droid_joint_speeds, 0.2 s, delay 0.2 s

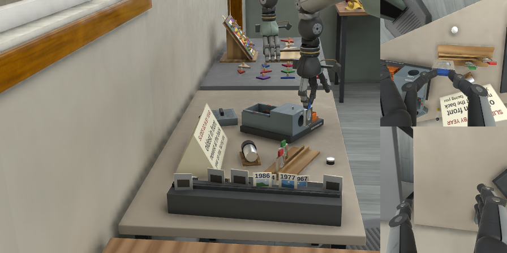R joints 112 76 -129 119 -72 -4 40, 395 -410 197, 0 0 -100, 0 100 0, 126, tips 0 -75 145, 23 74 147, 0 74 147, -23 74 147. L joints 94 49 -112 124 -72 -10 35, 408 221 183, 1 0 -100, 63 77 1, 20, tips 0 18 145, 23 -104 128, 0 -20 147, -23 -103 128. Torso joints 843. Base. Camera 880 1815 702, -6 -94 -34, -100 8 -6

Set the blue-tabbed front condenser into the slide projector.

[-0.01, 0.00, -0.01, 0.01, 0.01, -0.01, 0.01, 0.00, 0.000, 0.000, 0.000, 0.000, 0.000, 0.000, 0.000, 0.000, 0.000, 0.000, 0.000, 0.000, 0.05, -0.85, 0.09, -0.27, -0.03, 0.09, 0.42, 0.96, 0.000, 0.000, 0.000, 0.000, 0.000, 0.000, 0.000, 0.000, 0.000, 0.000, 0.000, 0.000, 0.006, 0.000, 0.000, 0.00]
